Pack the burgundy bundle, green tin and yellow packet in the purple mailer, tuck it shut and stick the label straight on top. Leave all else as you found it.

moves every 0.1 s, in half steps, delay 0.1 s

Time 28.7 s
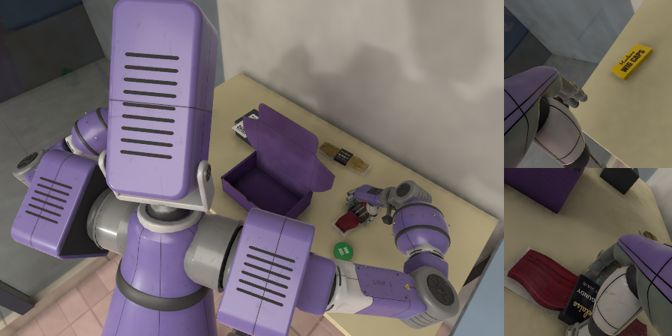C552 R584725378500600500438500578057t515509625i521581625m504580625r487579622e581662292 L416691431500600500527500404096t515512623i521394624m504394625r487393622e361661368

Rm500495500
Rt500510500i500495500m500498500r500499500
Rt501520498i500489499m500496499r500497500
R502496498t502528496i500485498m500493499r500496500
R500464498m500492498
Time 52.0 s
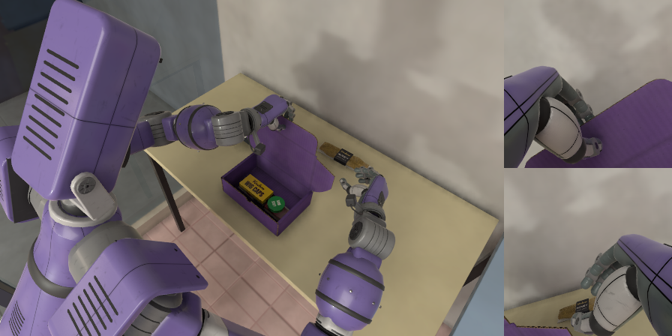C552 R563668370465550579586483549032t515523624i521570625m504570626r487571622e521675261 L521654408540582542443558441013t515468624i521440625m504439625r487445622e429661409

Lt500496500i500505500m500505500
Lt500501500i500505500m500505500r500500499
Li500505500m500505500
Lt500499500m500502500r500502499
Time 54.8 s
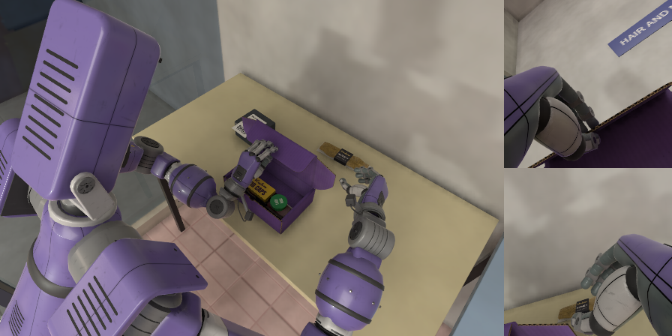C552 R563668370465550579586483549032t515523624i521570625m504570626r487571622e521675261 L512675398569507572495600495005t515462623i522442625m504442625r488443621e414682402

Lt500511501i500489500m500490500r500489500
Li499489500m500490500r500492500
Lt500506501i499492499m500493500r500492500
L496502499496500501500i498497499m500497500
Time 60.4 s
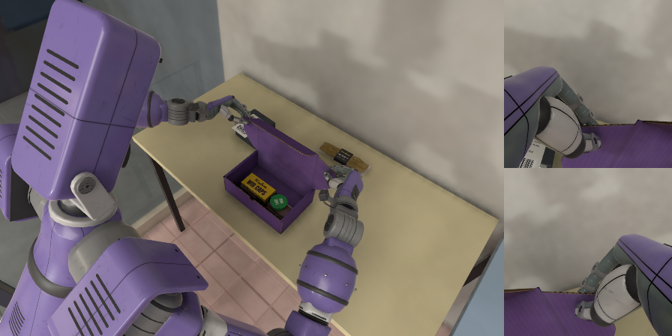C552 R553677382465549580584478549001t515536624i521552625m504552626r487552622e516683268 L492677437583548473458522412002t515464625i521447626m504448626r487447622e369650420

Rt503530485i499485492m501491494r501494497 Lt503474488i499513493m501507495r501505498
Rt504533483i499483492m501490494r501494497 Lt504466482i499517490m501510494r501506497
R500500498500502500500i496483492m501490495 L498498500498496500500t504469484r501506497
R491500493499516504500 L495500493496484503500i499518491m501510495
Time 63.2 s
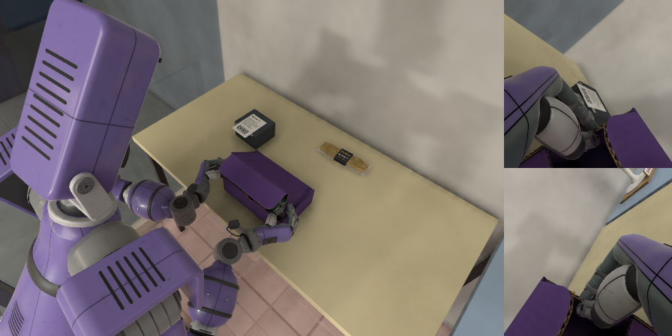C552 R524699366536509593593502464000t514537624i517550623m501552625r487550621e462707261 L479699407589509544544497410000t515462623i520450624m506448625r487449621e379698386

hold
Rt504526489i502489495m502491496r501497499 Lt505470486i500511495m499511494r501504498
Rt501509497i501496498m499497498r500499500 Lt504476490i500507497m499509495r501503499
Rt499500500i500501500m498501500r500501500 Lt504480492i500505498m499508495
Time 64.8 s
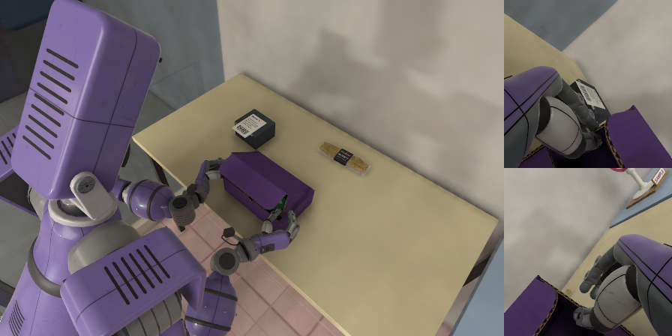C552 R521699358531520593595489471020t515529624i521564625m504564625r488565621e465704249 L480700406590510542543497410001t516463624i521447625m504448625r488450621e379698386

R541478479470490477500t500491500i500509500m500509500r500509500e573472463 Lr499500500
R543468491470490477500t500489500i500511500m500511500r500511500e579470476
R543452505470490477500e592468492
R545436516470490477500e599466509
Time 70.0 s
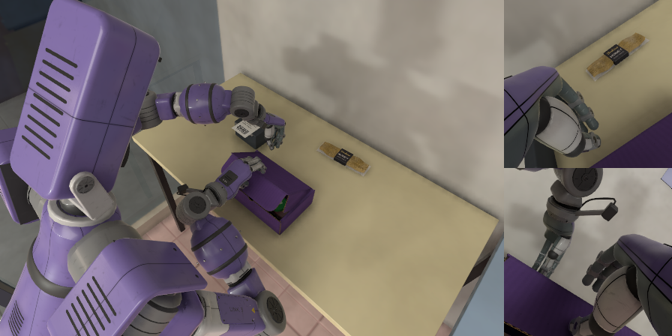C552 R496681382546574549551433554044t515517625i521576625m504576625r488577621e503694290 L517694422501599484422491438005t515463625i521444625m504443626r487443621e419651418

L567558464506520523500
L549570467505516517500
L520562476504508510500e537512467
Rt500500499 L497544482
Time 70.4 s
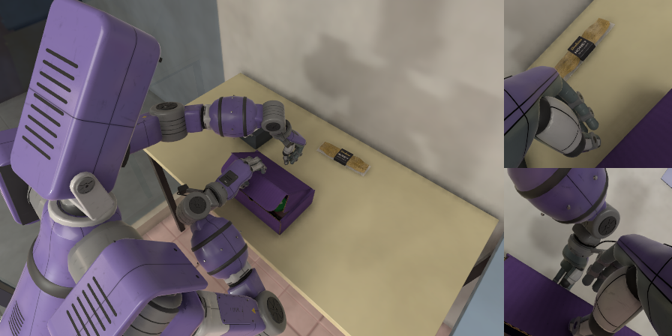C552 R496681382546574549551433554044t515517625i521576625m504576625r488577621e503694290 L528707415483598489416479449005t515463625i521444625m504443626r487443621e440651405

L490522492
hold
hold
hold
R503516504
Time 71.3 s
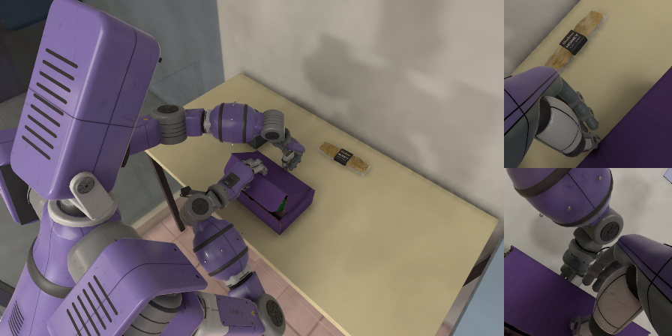C552 R498686384546574549551433554042t515519624i521576625m504576625r488577621e503694288 L527711413483598489417480449004t515463625i521444625m504443626r487443621e440653404

R512538512507500493500e499504484
R507538507509500492500e495506481 Lt500502500
R503536504
R500532500
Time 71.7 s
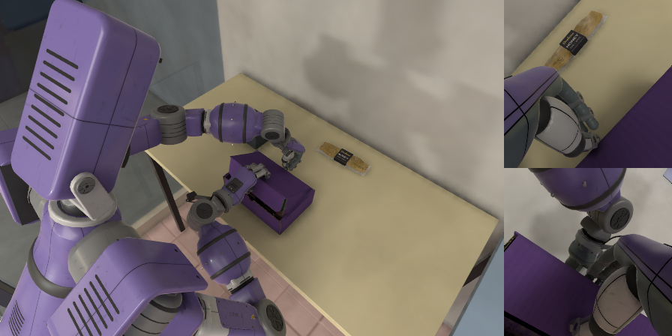C552 R500693386548571551549430552045t515516624i521576625m504576625r488577621e503695285 L527711413483598489417480449004t515462624i521444625m504443626r487443621e440653405

R500528498498500500500 Lt500503500
R495518495491500508500
R492508491488500512500t501501500
R490504490486500515500t500503500m501499500 Lt500504501
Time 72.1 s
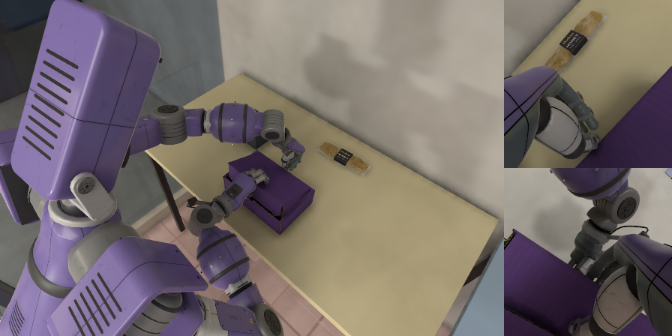C552 R499698385547573550550431553047t515515625i521577625m504577625r488577621e501696283 L527711413483598489417480449004t515462623i521444625m504443626r487443621e440653405

R490504490484500513500t500506500r500496500 L500494500t500508501i500496500m500497500r500496500
R487516486486500513500t500509499i500495500m500496500r500499500 L501458504505498493500t500511501i500490500m500491500r500491500
R487528486490500510500r500499500e497502494 L500422510510496486500t500508500i500490500m500490500r500490500
R488536488493500507500t501505499i500494500m500495499r500499500e496502490 L478422524515492481500
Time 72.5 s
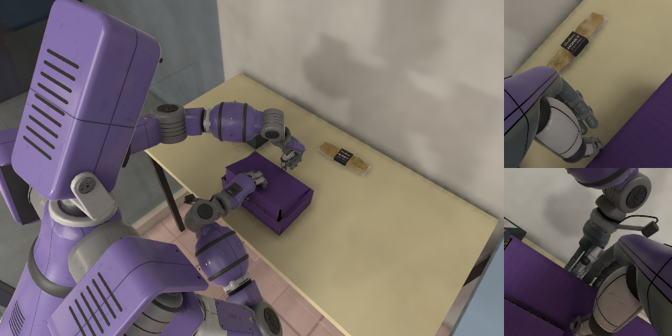C552 R496701382539582542557443560041t515522624i521577625m504578626r488576621e501697284 L528705414486599491417484447020t515472625i521437625m504437625r487436621e437650408

R490536492t500495500i499500500m500499499r500501500 L449444535517490479500t500501500
R493536493496500503500i500501500 L425472546517490479500
R493532495m500499500 L413490550517492479500
R495520497 L412498552517492479500e387510538
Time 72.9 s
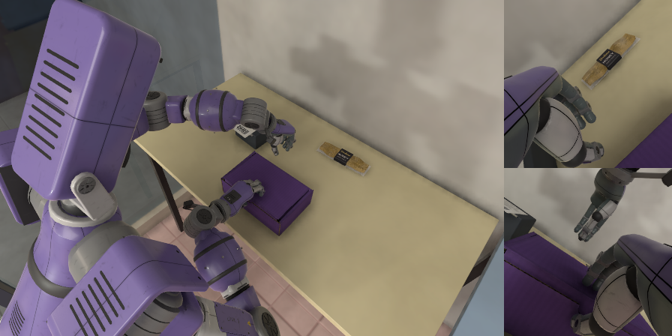C552 R494708380537584539558446561043t515519624i521577625m504578625r488576621e499698281 L517695422501600503419503441026t515474624i521433625m504432626r487432621e418651418

R500502498 L410500552517492479500e383506528
R502458500m500496500 L412500552517492479500e387506517
R504420499498500500500t500502501i500497500m500499500r500497500 L410500552517492479500
R518422499494492501500t500504500i500495500m500502500r500495500e534476522 L410500552517492479500
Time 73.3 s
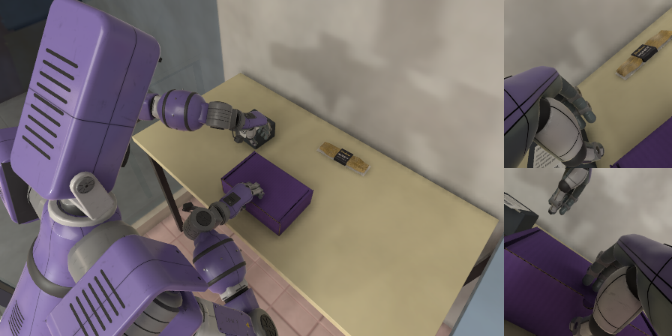C552 R494704380537585539558447562043t515518624i521576625m504576625r488576621e500697283 L498694434517597517425524438026t515474624i521433625m504432626r487432621e393652423

R534446496490482502500t500505500i500495500r500495500 L412500552517490479500
R550470493486474502500t500505500i500495500r500495500 L411500550517490479500
R558486494484468503500t500504500i500495500r500495500 L417500547515492481500
R558494494484468503500t500504500i500495500r500495500 L448500529510496488500
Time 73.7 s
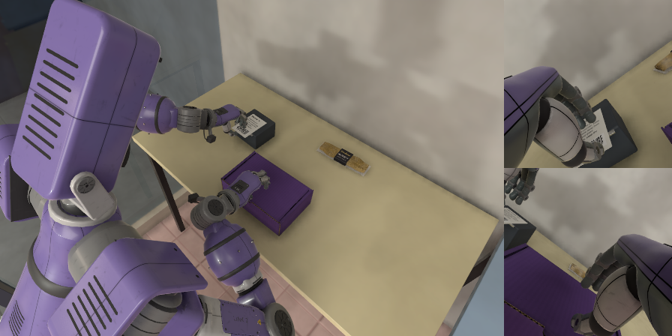C552 R502695379530588536549453574035t515524624i521570625m504578625r488570621e512687279 L480693445531590530435543438026t515474624i521433625m504432626r487432621e371652420

R562496493484468503500t500504500i500495500r500495500
R561496491484468503500t500504500i500495500r500495500 L500502502
R561496491484468503500t500504500i500495500r500495500
R560496494484466503500t500504500i500495500r500495500
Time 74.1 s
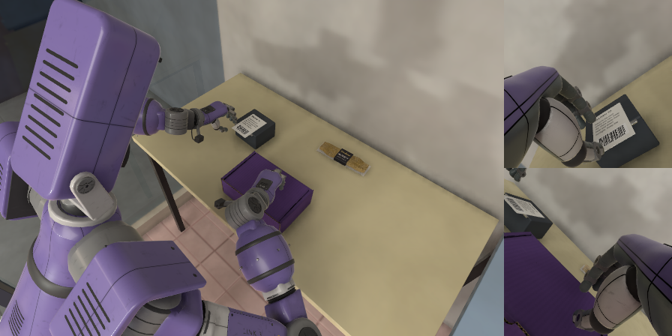C552 R514694377521593531530464588027t515528624i521563626m504578625r488563622e523674270 L476693448534588533437547438026t515474624i521433625m504432626r487432621e369652419

R560496494484466503500t500504500i500494500r500495500
R560496494482468503500t500504500i500494500r500495500
R562496493482468503500t500504500i500494500r500495500
R560496494484468503500t500504500i500494500r500495500
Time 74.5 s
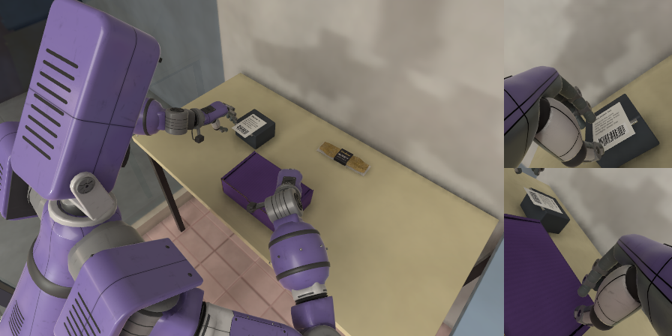C552 R526693375513596523508476597019t515533624i521556626m504578625r488557622e529661267 L476693448533588533437547438026t515474624i521433625m504432626r487432621e369652419

R560496494484468503500t500504500i500495500r500495500
R560496494484468503500t500504500e514466524
R552496495484470503500t500504500
R532496497490482502500t500504500
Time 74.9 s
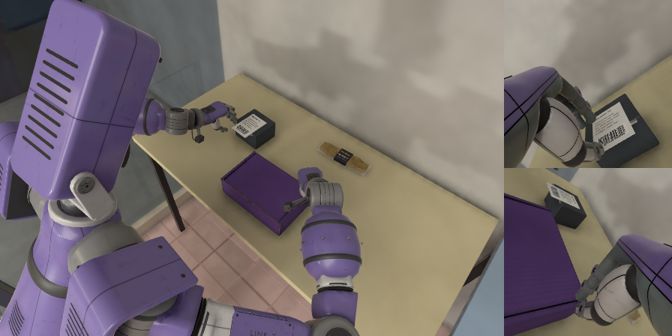C552 R538692374507599515488486598012t515537624i521551626m504578625r488552622e532655270 L476693448533588533437547438026t515474624i521433625m504432626r487432621e369652419

R510500498496492501500t500505500
R500500500500498500500t500505498i499496498m500497499r500505500
Rt502518493i499489495m500493499
Rt500502499i500499499m500495500r500499500
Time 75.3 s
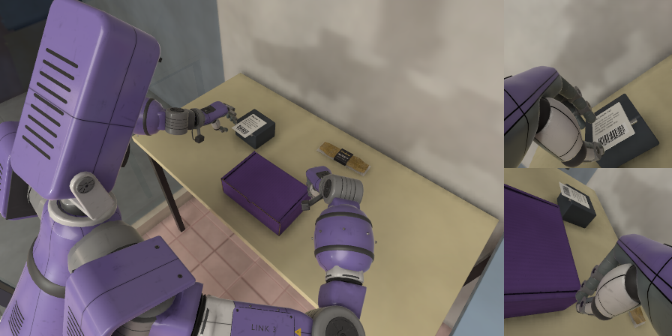C552 R542692373505599512479490597008t515541625i521551626m504577625r488552622e533654273 L476694448533588533437547438026t515474624i521433625m504432626r487432621e369652419

Rt500501501m500496501r500496500
Rm500496501
Rt501501500m500495500
Rm500494500 L500504502502500498500
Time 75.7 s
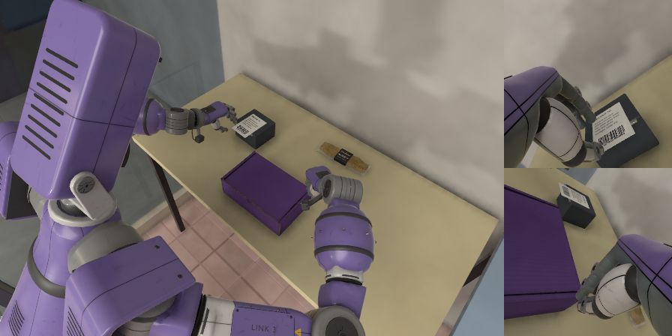C552 R541692373505599512479490597004t514542625i521552626m504570626r488551622e533654273 L476694448533588533437547438026t515474624i521433625m504432626r487432621e369652419

Rm500494500 L505526507510500488500
Rm500495500 L512548510521498478500e506542489
Rm500494500 L514560512526500475500e511558482
Rm500494500 L516560511526500475500e514564477
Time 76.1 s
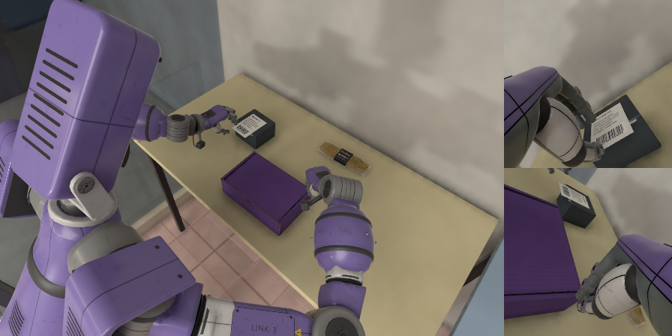C552 R541692373505599512479490597001t514542625i521552626m504563626r488551622e533654273 L478700450542581541443559443026t515474624i521433625m504432626r487432621e370660417

Rm500494500 L519548515521500480500
Rm500494500 L524532520514500485500
Rm500494500 L529516527
Rt501503499m500498499 L527506528502500498500t500496500i500503500m500503500r500503500
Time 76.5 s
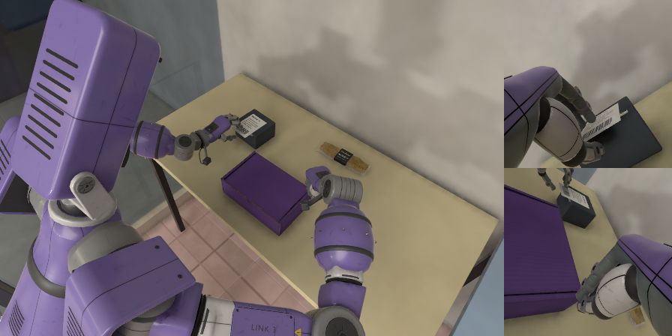C552 R541692373505599512479490597000t514542625i521552626m504555626r488551622e533654273 L482708454552569551451573452026t515474624i521433625m504432626r487432621e375669414

Rt501505499i499496499 L517498517t500494500i500505500m500506500r500505500
L503498504t500494500i500505500r500505500
Rt501504499 L495498495t500495500i500505500m500506500r500505500
L495498495t500495500i500505500m500506500r500505500
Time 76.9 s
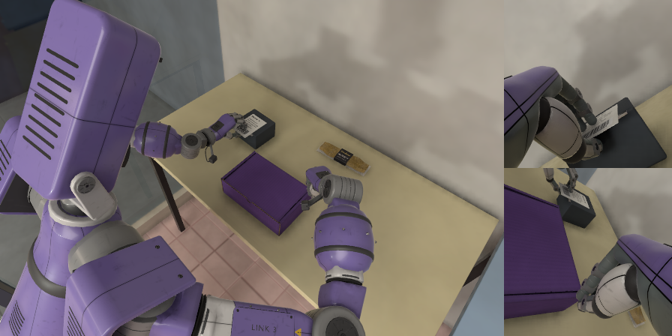C552 R541692373505599512479490597000t514543625i521553626m504554625r488551622e533654273 L485709457552568551451573452015t515468625i521438625m504438626r487437622e377670414

Rm500499500 L495496497t500495500i500505500m500506500r500505500
L495498497t500495500i500505500m500506500r500505500
Lt500495500i500505500m500506500r500505500
Lt500495500i500506500m500501499r500505500
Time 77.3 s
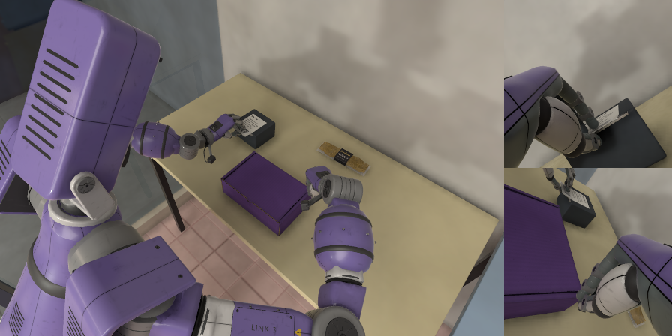C552 R541692373505599512479490597000t514543624i521553626m504553625r488551622e533654273 L484708456552568551452573452005t515463625i521443626m504443627r487443622e376669414

Lt500495498i500503499m500504498r500506500
L500498500500500500500t501489496i499506497m500506497
Ri500496499 L502480502t502483493i499509495m501507497r501503499
L502460502i499509496r501504498
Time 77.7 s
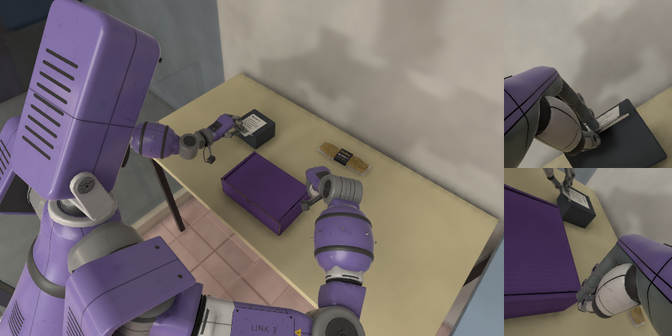C552 R541692373505599512479490597000t514543624i521553626m504553625r488551622e533654273 L484707456552568552452573452000t515460624i521446625m504445626r487448622e376669414

L500444500t501486494i499509496m501506497
Rt501504498 L495438495t501487495i499509497e486464515
L490430490
L486430480
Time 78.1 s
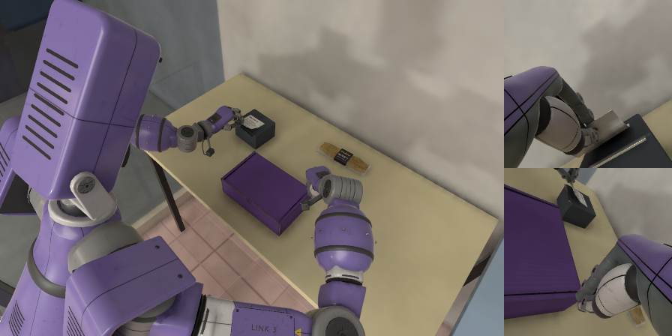C552 R541692373505599512479490597000t514543624i521552626m504553625r488551622e533654273 L484695455552568551452573452000t515457623i520446625m505447625r488451620e373662417

L493432461
Rt501504499 L508446440502498500500
L527468420504498497500e529512503
L541488406504498497500e553532499
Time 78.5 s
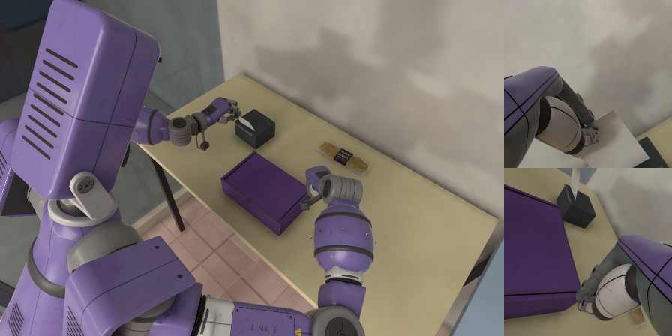C552 R541692373505599512479490597000t514543624i521552626m504553625r488551622e533654273 L484682446552568552452574452000t515457623i520447625m505447625r488451620e373660418

L547498398504496497500e568546494
L546502401502496498500e575552487
L547500398504496497500e580552480
L547502396504498497500e586552471
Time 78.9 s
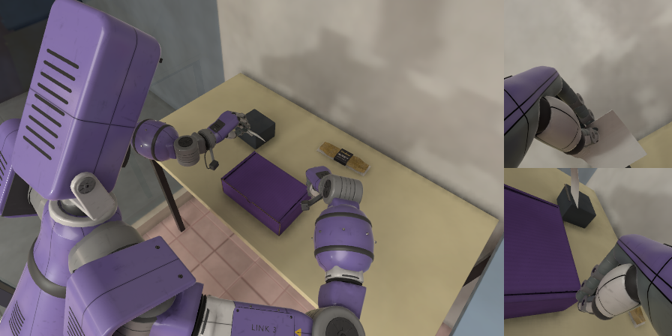C552 R541692373505599512479490597000t514543624i521552626m504553625r488551622e533654273 L493682425552565555455576453000t515457623i520447625m505447625r488451620e389670415

L548500400503498495500e587548465
L546500403504496497500e588546458
L546500401504496497500e591540450
L542502405502498498500e585534449
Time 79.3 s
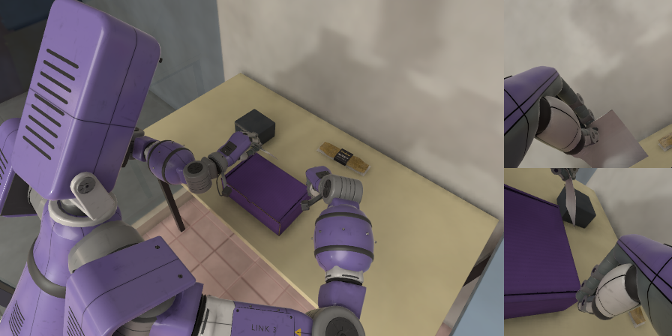C552 R541692373505599512479490597000t514543624i521552626m504553625r488551622e533654273 L503681404552563558458578454000t515457623i520447625m505447625r488451620e408680406

L527500443e551520467
Le520506486
L500500500500500500500
Ri500497499
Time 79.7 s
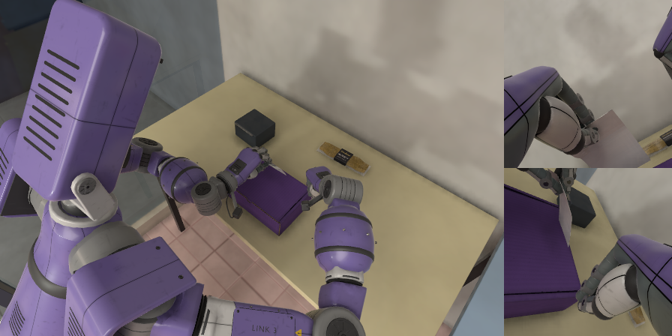C552 R541692373505599512479490597000t514543624i521552626m504553625r488551622e533654273 L508681393552562559459579454000t515457623i520447625m505447625r488451620e414682402

R495502505 L500504500
R471506533500496498500 L501522504502506500500t500488495i500510495m500504498
R446512564499490494500 L499540504502510498500
R433514581499488492500e495508574 L489546494503508495500
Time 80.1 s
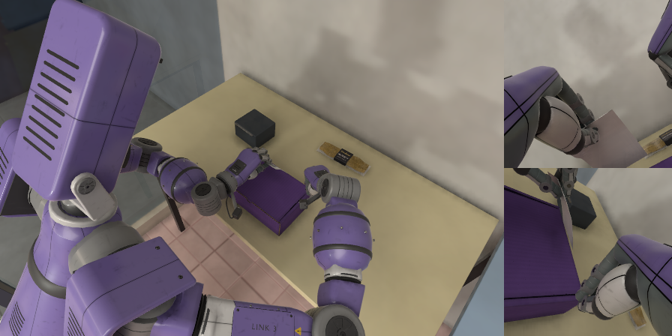C552 R539693376505599512478490597000t514543624i522552626m504553625r488551622e533655275 L508683393553561558458579455000t515457623i521447625m505447625r488451620e413683402

R431514581499488492500 L480546481505504495500
R432514579501488492500 L477546474507502493500e483518485
R432518579501488492500t501503499 L477550474508500490500e485520482
R448526562501492494500 L480552479508500490500e486522480
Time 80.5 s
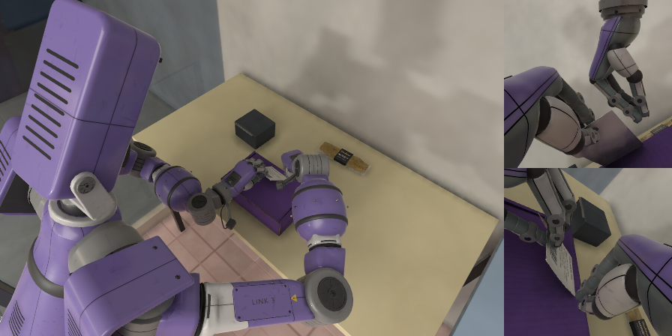C552 R523696395510599511468492594000t514543624i522552626m504553625r488551622e529657296 L504694390558556559461583460000t515457623i521447624m505447625r488451620e407687399

R464540541499494496500 L485552482509500492500e488522480
R483548517 L492532489505500495500
R495544505 L499510496t500491497i499507498
R500528500 L502500502491500508500t500497499i500502499m500501499
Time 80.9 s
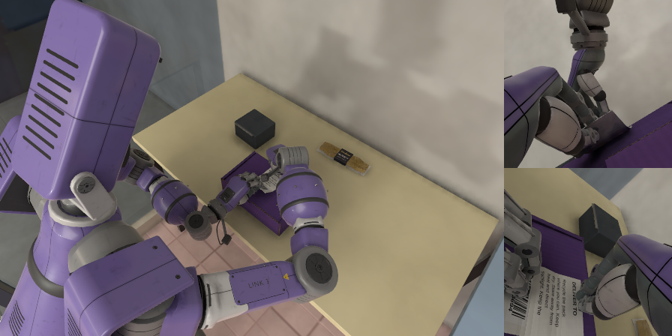C552 R517704403512599511464494593000t514543624i522552626m504553625r488551622e526661302 L501702387561550562465587464000t515457623i521447624m505447625r488451620e405690397

Rt502511496i499495498m500498499 L505498503483500517500t500501500i500499500m500499500r500499500
Rt504526488i499486493m501494497 L505498507479500522500t500501500m500499500r500498500
Rt507538477i498478488m501490494 L505498507479500522500t500502500i500498500m500498500r500497500
Rt507537477m501490494 L505498507477500522500t500502500i500497500m500497500r500497500e510488510
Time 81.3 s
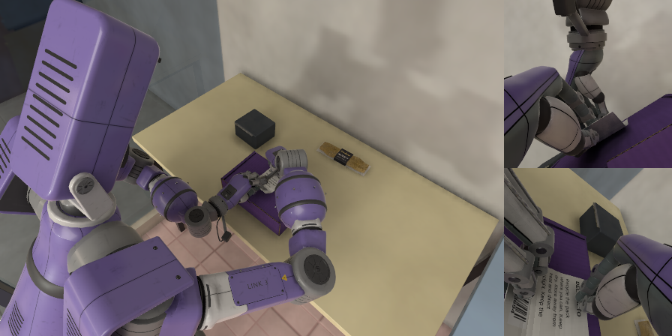C552 R517705403512598513465492593000t514549622i525545623m504553625r488551622e526662302 L502702388554564555455577455000t515459623i521446625m505445625r488450621e405689398

Rt506529481i495487492 L507498505477500520500t500507500i500494500m500493500r500493500e514486512
Rt507528482i498485492 L507496507479500520500t500511500i500494500m500493500r500490501
Rt507528482i498485492 L507496505481500520500t500511501i500495501r500490501
L504498501488500512500t499508501
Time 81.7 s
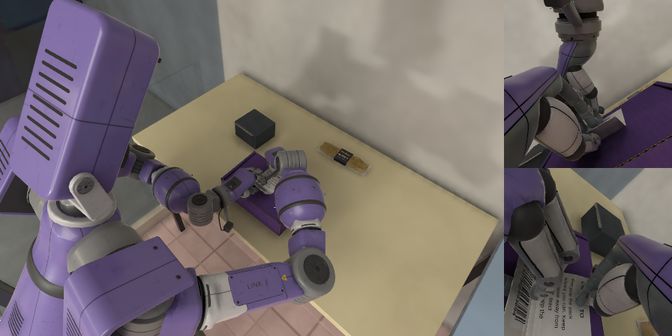C552 R516705403512599512464493593000t513553620i521543622m505555625r488551622e526662302 L502703388543579544445562444014t516468624i521439625m505438625r488441621e408687400

Rm500487494 L502498500t499505500
Rt505522487i499489495m500489496 Lt500503500i500499500
Rt504515492i500493498m500492498
Rt503507496i501498500m500495499 L498500498t500500501
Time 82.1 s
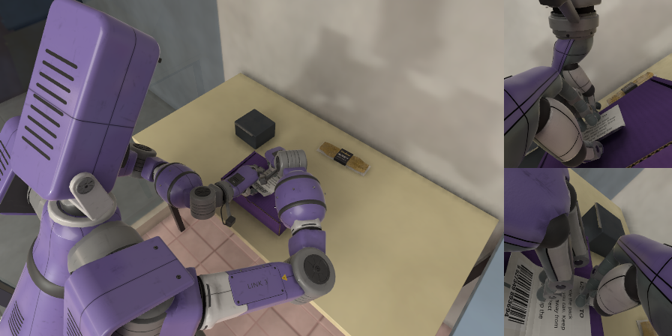C552 R516705403512599512464493593000t512553620i520543622m504555625r488551622e526662302 L503703388540582541443558442021t515473624i521437626m505437625r488436621e409687400

Rt500498501i501503501m500499500 L492500491
Rt499494502i499506502m500501500 L485498484t500498500
Ri500506502m500501501 L483498483t500497500
Rt500497501i501505502 L483498483
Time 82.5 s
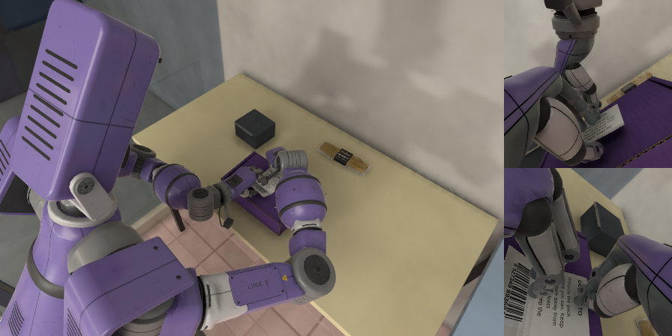C552 R517705403512599512464493593000t512549621i522544623m503554625r488551622e526662302 L501702386541582541443558442021t515473625i521437625m505437625r488436621e408688399

Rt500497501i502505502 L483500483t500498500
Ri503505502 L485500482e500502498
Rt499496501m500501500 L492500489
hold
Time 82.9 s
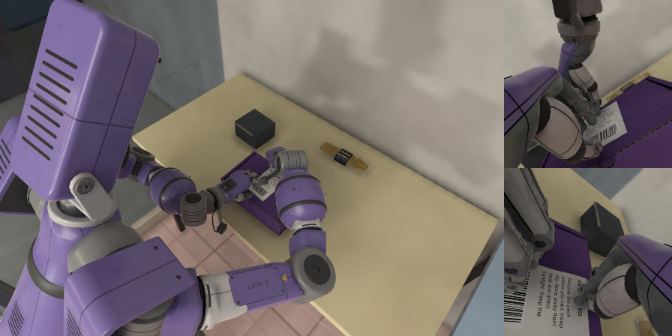C552 R517705403512599512465493593000t512549621i523544623m503554626r488551622e526662302 L497702382541582541443558442019t515470625i521437625m505437625r488436621e407689398

Rt499497501 L500500500
hold
Rt498497501i503505502 L495498505t500502500i500498500m499497500r500497500
Rm499501501 L470490526t500507500i500492500m499492500r500492500
L441480549t500513500i500487500m500487500r500488500
